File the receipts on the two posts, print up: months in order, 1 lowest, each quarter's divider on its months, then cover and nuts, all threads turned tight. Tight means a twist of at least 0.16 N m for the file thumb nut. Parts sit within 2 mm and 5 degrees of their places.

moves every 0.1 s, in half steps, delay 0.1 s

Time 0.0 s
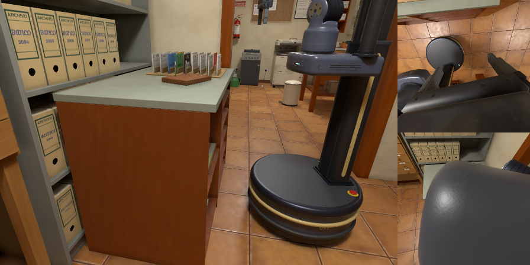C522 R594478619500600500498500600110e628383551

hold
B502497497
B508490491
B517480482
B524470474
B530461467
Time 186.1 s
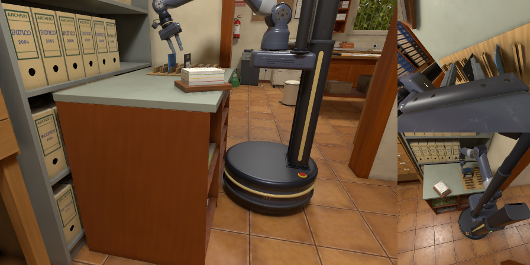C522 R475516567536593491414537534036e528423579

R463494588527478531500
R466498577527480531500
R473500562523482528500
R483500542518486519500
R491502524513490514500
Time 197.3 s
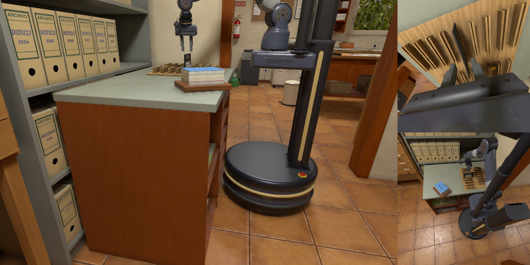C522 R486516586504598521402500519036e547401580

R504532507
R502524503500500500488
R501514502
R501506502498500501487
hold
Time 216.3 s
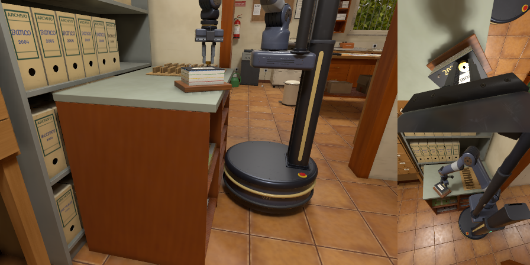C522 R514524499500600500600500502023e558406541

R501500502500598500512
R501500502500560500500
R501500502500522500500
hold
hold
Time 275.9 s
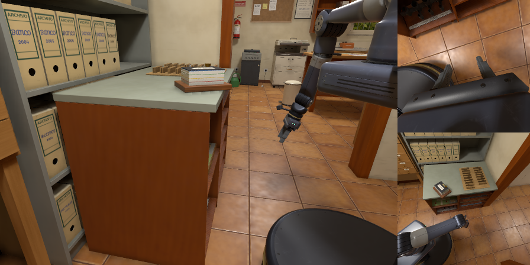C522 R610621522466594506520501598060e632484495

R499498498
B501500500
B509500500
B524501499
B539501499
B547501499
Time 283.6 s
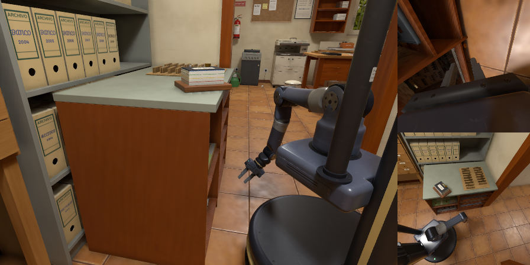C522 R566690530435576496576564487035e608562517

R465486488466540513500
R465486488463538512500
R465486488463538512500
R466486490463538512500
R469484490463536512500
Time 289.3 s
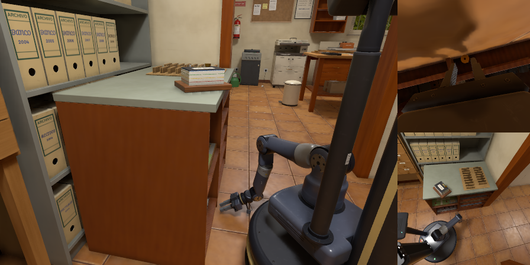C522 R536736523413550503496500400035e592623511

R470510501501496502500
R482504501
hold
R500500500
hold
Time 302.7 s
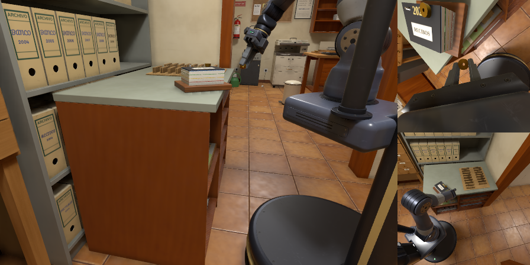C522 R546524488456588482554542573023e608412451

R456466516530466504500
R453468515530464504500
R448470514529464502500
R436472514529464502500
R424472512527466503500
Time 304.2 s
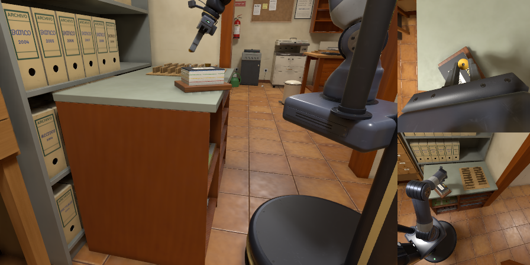C522 R495511492452588496491500600023e587420453

hold
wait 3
R504496500
hold
hold
hold
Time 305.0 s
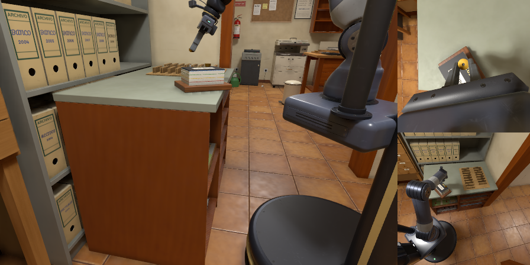C522 R496511492452587495491500600023e587420454

R501506497
R498516497
R495524496
R495528496
R498528497
R499526498
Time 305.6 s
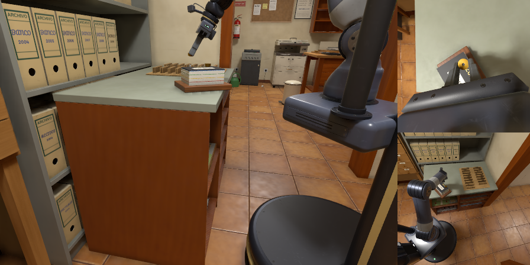C522 R494516491452588495491501600023e584421455

R502520499
R502512499
R502504499
hold
hold
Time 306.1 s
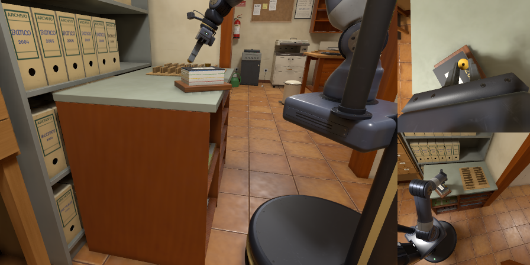C522 R494521491452587495491500600023e582423456

R503500501
R500502500
R499504498
R499504498
R502504499
R503506501
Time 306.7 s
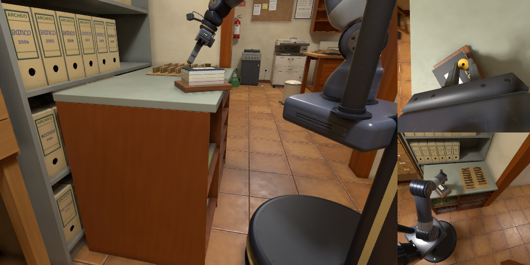C522 R493522491452588495491501600023e582423456

R503506501
R502506499
R502506499
R504504500
R503502501
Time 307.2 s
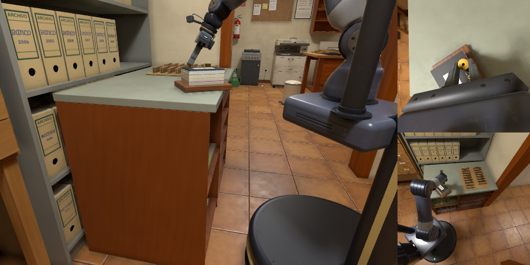C522 R493524491452588495491501600023e581424457

R503502501
R503504501
hold
hold
R503502501
R503500501502500499514
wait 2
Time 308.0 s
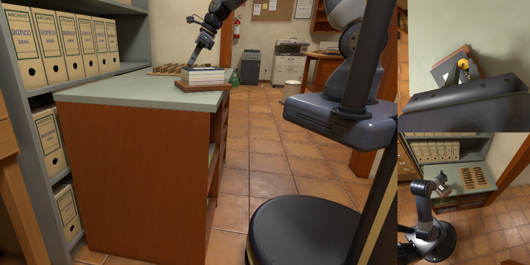C522 R493525491452587496491500600024e581424457

R502498499
hold
R501494497500500493500
R499494498501500481500
R497496499501498469500
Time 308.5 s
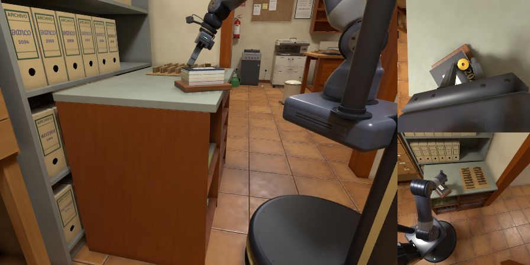C522 R493525491454589496491500600037e580424456

R500500500502500460500
R504502500503500454500
R505502501504500456500
R505500501505500465500
R504500500503500477500
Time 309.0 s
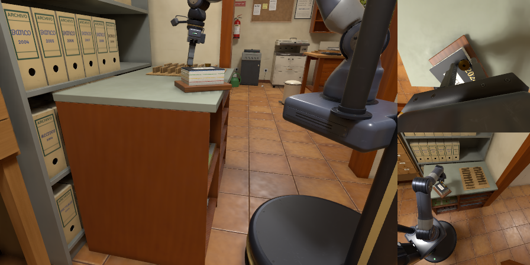C522 R493525491489599499491501600037e569432457

R503500498500500488500
hold
hold
hold
R502500499500500500463
R502502499
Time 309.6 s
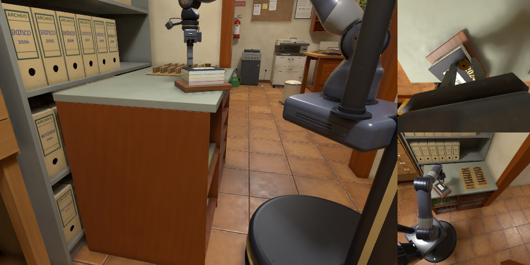C522 R494525491501600500491500600036e565435457

hold
hold
hold
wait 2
R502498499500542500500
R502498499500584500500
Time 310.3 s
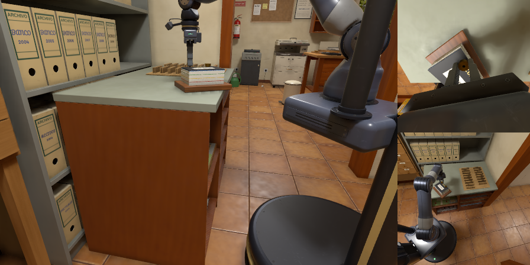C522 R493526491501600500495500600023e565436457

R502498499500598500500
R502498499500598500500
R502498499500598500500
R501498497500600500500
R501498497500598500500
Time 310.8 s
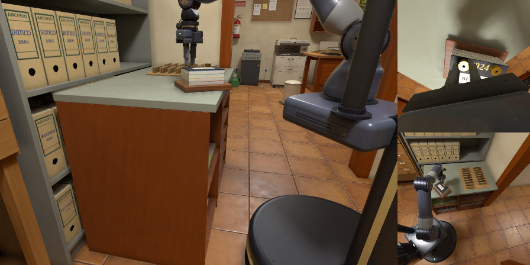C522 R494526491501600500571500570023e565436457

R501498497500598500500
R501498497500600500500
R501498497500600500500
R501498497500598500500
R501498497500600500500
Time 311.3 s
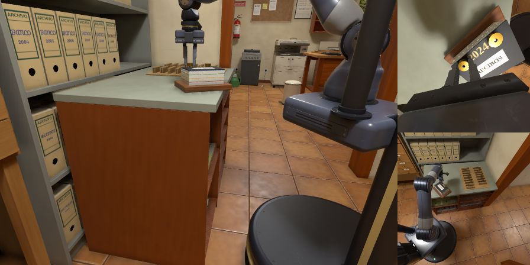C522 R494526491500600500597500475023e565436457

R501498497500600500500
R501498497500598500500
R501498497500598500500
R501498497500600500500
R499498498500598500500
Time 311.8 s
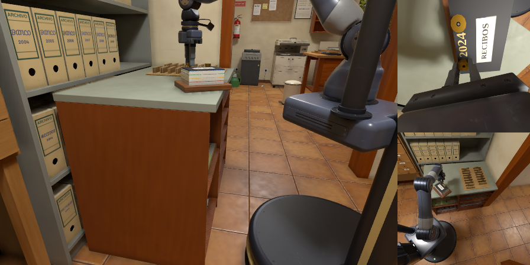C522 R494526491500600500536500407023e565435457

R499498498500590500512
R499498498500556500500
hold
hold
R504498500500500500500
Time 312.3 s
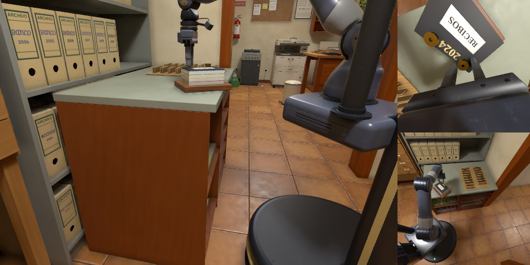C522 R493526490501600500483500401035e565436457

hold
hold
hold
R503498501501450502500
R503498501501402502500
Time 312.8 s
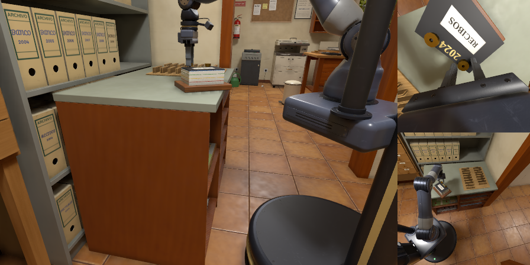C522 R493526491501600500488500401035e565436457

R504498500500386500500
R502498499500384500500
R502498499500384500500
R502498499500386500500
R502498499500384500500
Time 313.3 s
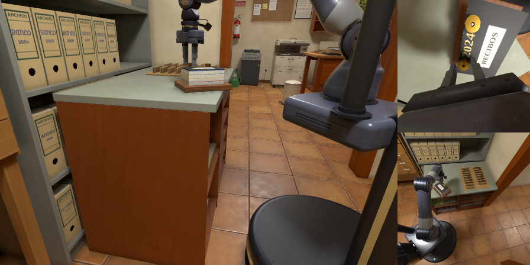C522 R494526491500600500582500443035e565435457

R502498499500384500500
R503498501500384500500
R503498501500384500500
R503500498500384500500
R503500498500386500500
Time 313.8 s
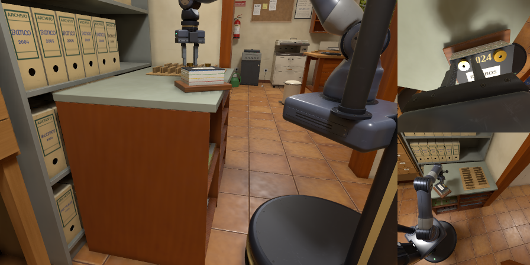C522 R494526491500600500588500548035e565435457

R502498499500386500500
R503496501500384500500
R502498499500384500500
R502498499500386500500
R502498499500384500500
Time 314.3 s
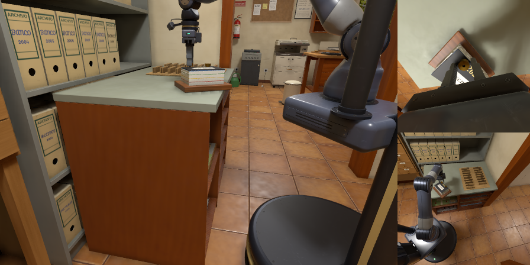C522 R494526491500600500497500600035e565435457

R503498501501384502500
R503498501501384502500
R502498499500384500500
R502498499500384500500
R502500499500386500500
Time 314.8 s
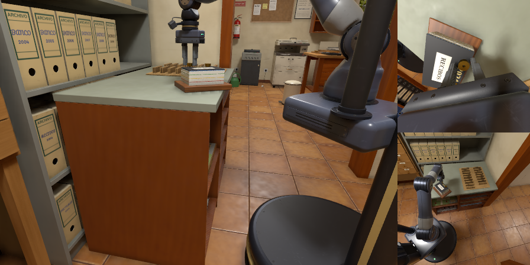C522 R494526491500600500409501542035e565435457

R502498499501384502500
R502498499501386502500
R503498501500384500500
R503498501500392500465
R502498499500434500500
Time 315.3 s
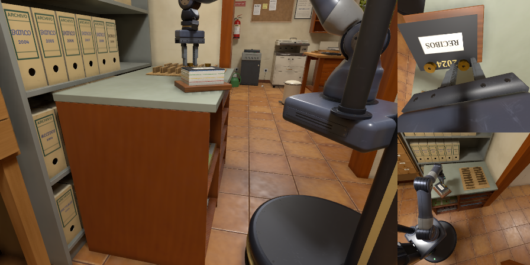C522 R494526491501600500421500438035e565436457

R502498499500476500500
hold
hold
hold
R502498499501546502500
R502498499500592500500
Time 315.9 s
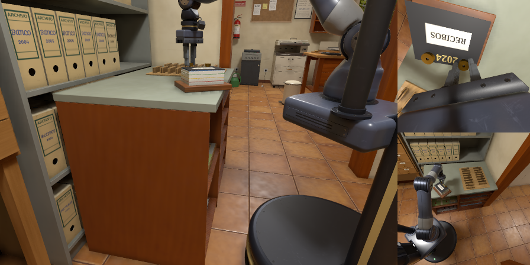C522 R494526491501600500435500424024e565436457

R503498498500606500500
R502498499500606500500
R502498499500608500500
R502498499500606500500
R502498499500606500500
